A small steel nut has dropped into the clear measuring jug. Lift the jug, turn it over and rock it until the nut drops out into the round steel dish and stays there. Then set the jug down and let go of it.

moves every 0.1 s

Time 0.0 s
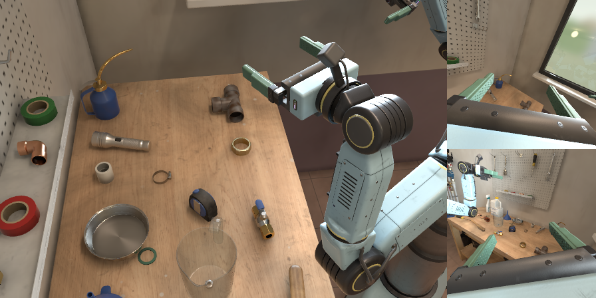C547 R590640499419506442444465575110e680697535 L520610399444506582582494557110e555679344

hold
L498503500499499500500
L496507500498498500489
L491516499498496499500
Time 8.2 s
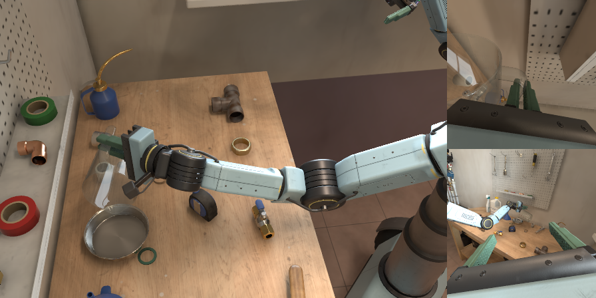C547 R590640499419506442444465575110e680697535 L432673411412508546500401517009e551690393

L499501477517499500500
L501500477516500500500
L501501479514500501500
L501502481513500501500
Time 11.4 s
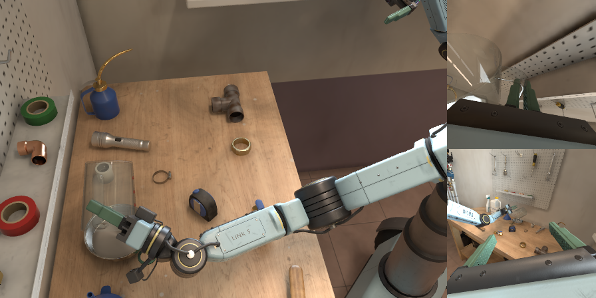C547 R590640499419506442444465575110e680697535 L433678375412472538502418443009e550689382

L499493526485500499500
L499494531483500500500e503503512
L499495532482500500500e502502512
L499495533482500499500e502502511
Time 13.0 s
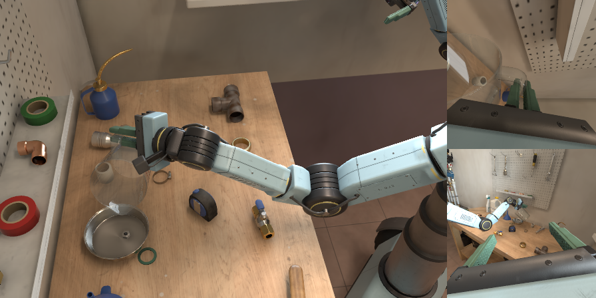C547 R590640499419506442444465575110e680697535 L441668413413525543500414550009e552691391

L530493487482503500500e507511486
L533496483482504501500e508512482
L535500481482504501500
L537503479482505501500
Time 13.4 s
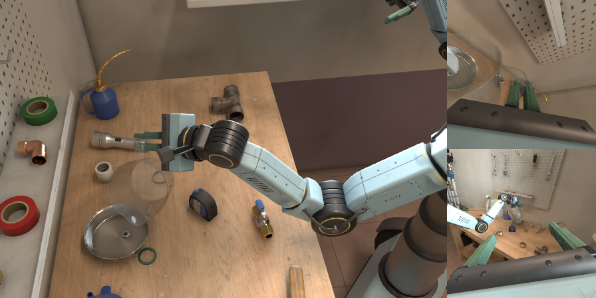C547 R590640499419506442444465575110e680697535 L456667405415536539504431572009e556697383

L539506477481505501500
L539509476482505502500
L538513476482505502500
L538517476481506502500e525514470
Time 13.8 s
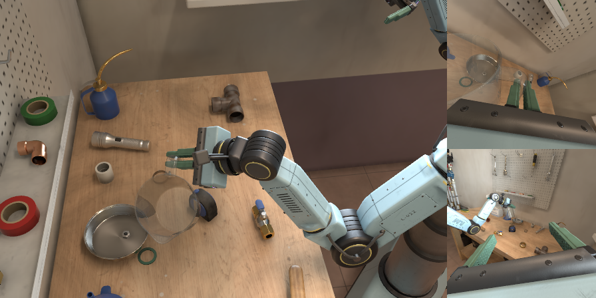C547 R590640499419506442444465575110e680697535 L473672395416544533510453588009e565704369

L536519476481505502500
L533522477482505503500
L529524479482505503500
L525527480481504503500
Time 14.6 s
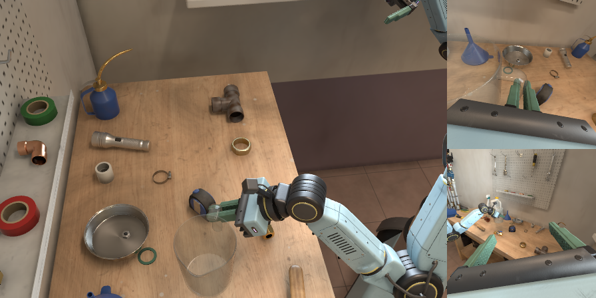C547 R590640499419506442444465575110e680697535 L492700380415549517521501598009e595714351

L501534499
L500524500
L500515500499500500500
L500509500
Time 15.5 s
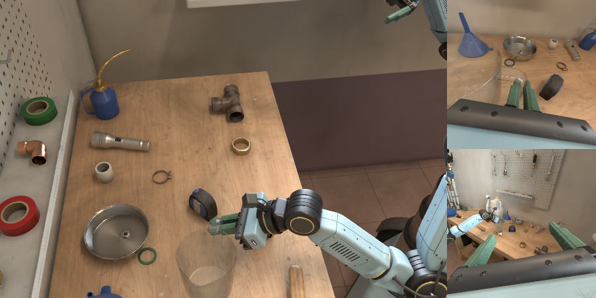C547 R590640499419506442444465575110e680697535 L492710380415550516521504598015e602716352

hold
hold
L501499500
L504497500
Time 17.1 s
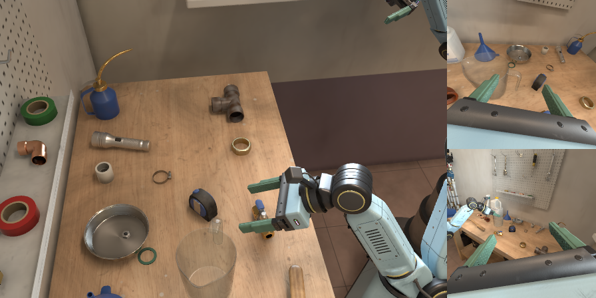C547 R590640499419506442444465575110e680697535 L510687376415550516521503598090e603713345

hold
hold
hold
hold
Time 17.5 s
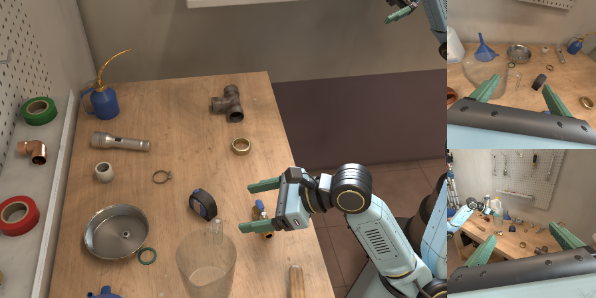C547 R590640499419506442444465575110e680697535 L510687376415550516521503598090e603713345

hold
hold
hold
hold
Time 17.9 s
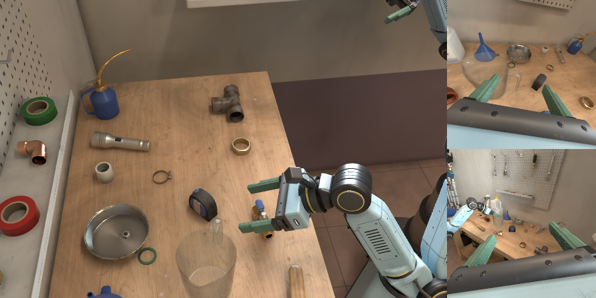C547 R590640499419506442444465575110e680697535 L510687376415550516521503598090e603713345

done
